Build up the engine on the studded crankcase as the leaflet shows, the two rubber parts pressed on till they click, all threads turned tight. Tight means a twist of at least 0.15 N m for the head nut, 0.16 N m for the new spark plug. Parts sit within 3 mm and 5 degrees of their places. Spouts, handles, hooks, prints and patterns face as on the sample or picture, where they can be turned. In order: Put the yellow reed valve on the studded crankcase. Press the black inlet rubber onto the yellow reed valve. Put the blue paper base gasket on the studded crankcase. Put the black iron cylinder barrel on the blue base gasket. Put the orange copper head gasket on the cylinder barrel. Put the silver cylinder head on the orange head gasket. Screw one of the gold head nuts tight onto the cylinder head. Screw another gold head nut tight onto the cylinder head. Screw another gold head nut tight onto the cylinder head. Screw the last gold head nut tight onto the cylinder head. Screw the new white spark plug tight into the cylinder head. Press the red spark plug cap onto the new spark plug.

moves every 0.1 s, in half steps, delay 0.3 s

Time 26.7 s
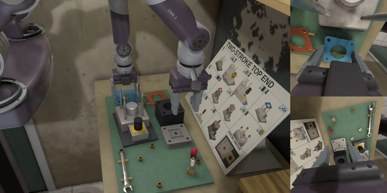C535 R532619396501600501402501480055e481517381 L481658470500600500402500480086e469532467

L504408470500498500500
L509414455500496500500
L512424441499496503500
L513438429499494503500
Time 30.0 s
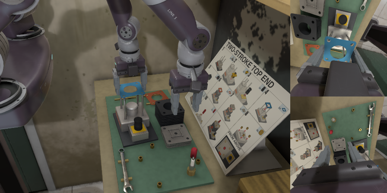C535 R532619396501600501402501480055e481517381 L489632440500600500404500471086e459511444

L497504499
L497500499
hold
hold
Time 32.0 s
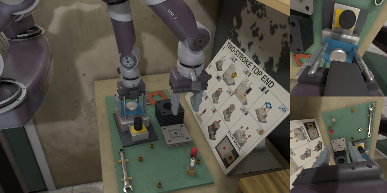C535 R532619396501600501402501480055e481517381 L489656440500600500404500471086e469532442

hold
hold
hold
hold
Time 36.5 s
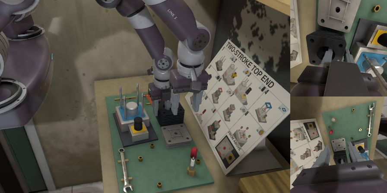C535 R532619396501600501402501480055e481517381 L518659442500600500404500473026e476546446

L497484499
L497468499
L502436499
L502408499
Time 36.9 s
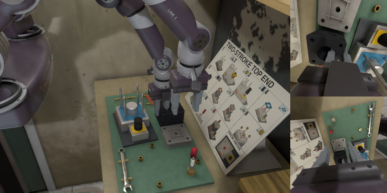C535 R532619396501600501402501480055e481517381 L518659442500600501404500473026e476546446

L500388500500498496500
L496388500501492497500
L489392496501480497500
L481398491501464497500
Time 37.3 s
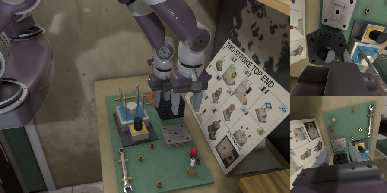C535 R533619396501600501402501480055e481516381 L517646442499600500404499473026e474537446

L468404486501440497500
L454412483501420497500
L443430479499406498500
L438446477499398498500
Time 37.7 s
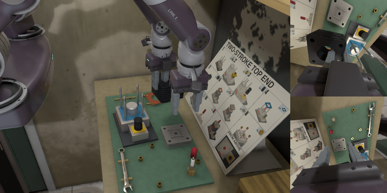C535 R533619396501600501402501480055e481517381 L515626441499600501411500454026e468520446

L435466476499394498500
L440480478502396499500
L448490481502408499500
L456498484502426499500
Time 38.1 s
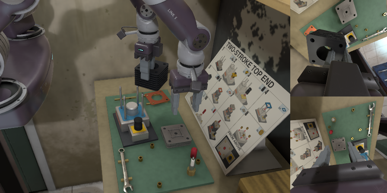C535 R532619396501600501402501480055e481517381 L502614436499600500463500407026e457506444

L472504490502456499500
L486508497502482499500
L496510500503494501500
L496508502503498501500
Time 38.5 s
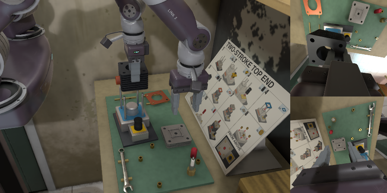C535 R532619396501600501402501480055e481517381 L492614432500600499525499403026e451501442

L496500502
hold
hold
hold
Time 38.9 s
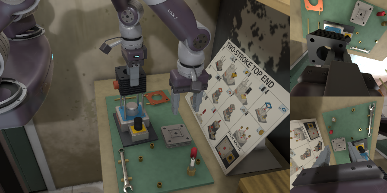C535 R533619396501600501402501480055e481517381 L492618432500600499529499404026e452503441

hold
L498496501504500500500
L498498501505498502500
L497500499
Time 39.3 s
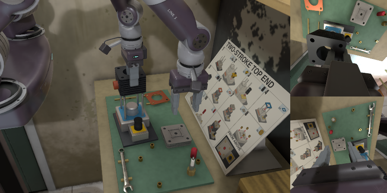C535 R532619396501600501402501480055e481517381 L492618432500600499529499404026e452503441

L497500499503498501500
L498504501
L498508501
L496518502
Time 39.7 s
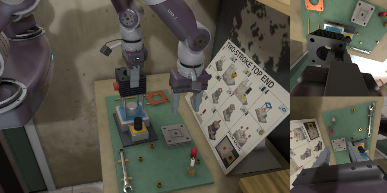C535 R532619396501600501402501480055e481517381 L492619432500600501530501405026e453504441

L496528500
L496534502
L498538501
L496540502
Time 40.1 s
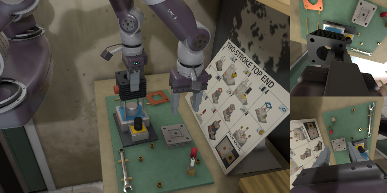C535 R532619396501600501402501480055e481517381 L492624432500600501530501405026e455507440

L496542500
L496556500
L496560500
L496556500
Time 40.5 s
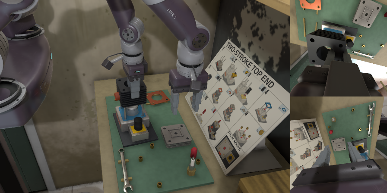C535 R532619396501600501402501480055e481517381 L492631432500600501530501405026e459512439

L496550500
L496540500
L495530498
L495526498
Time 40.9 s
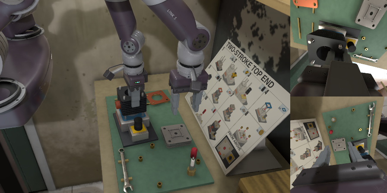C535 R532619396501600501402501480055e481517381 L492641432500600501530501405026e463519438

hold
hold
hold
L497516497495500498500
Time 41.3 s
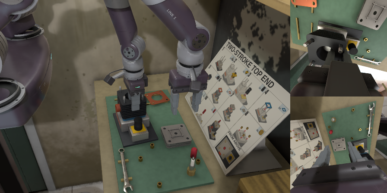C535 R532619396501600501402501480055e481517381 L492644432499600503530503405026e465523437

L497522497492500497500
L497526497
L497526497490500498500
hold
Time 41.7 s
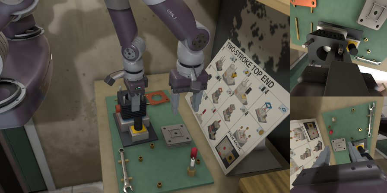C535 R532619396501600501402501480055e481517381 L492645432499600502530503405026e465524437

hold
hold
L497514497
L497508497496500502500
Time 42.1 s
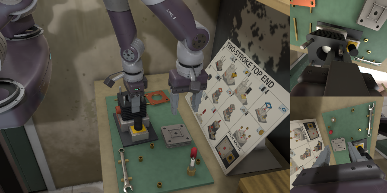C535 R532619396501600501402501480055e481517381 L492646432500600502530502405026e466525437

L495502498499500503500
L496502500498500501514
L496500500
hold
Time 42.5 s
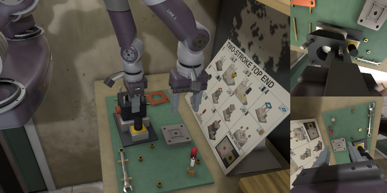C535 R532619396501600501402501480055e481517381 L492646432500600501530501405026e465524438

hold
L496496500
L496480500
L498456501
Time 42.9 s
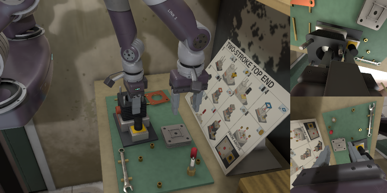C535 R532619396501600501402501480055e481517381 L492646432500600501530501405040e465524438

L498426501
L501404506501500502508
L512404528
L523424553500498500511
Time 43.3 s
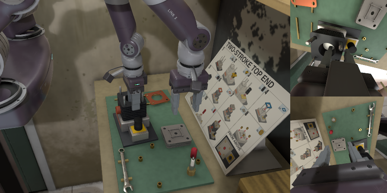C535 R532619396501600501402501480055e481517381 L492640432500600500531500405040e464521438

L536468574500496500500
L544512588501496502511
L545544590501496502500
L541558587502494499509
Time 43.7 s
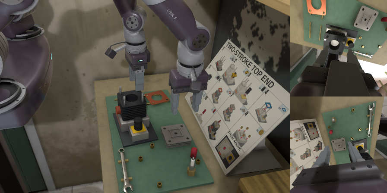C535 R532619396501600501402501480055e481517381 L496622439500600500531500405059e457508444

L539566581
L537570576501496497508
L536576569502496499500
L536580565502496499506
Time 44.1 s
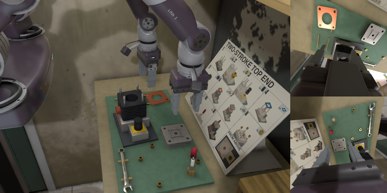C535 R533619396501600501402501480055e481517381 L505632458499600500535501406079e464515455

L531582558502496499500
L524580551499496498500
L515566535501498497500
L510550518504498498500
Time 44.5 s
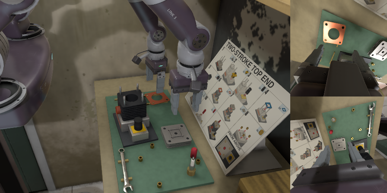C535 R532619396501600501402501480055e481517381 L513648472498600500537501407093e472532464

L502532506
L496520502499502498500
hold
L498502501
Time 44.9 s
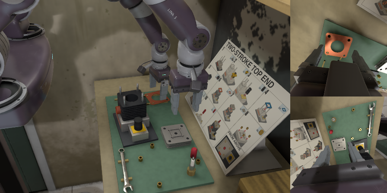C535 R532619396501600501402501480055e481517381 L516661478498600501539502408093e475547469

hold
hold
L496506502
L497514503501500497500
L497518503
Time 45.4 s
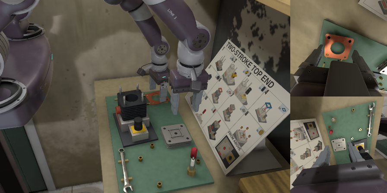C535 R532619396501600501402501480055e481517381 L516663478499600500538501407093e476550469

L496518502
hold
hold
hold
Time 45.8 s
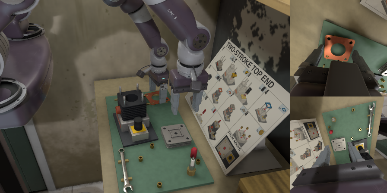C535 R532619396501600501402501480055e481517381 L516666479500600501538501407093e476552470

L497498499500500500492
hold
hold
hold
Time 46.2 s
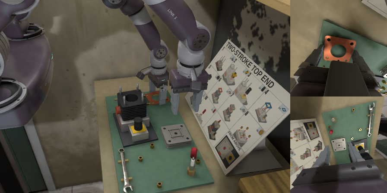C535 R532619396501600501402501480055e481517381 L515667479500600501538501407093e476553470

L498490501
L498472501
L497446499
L496418495
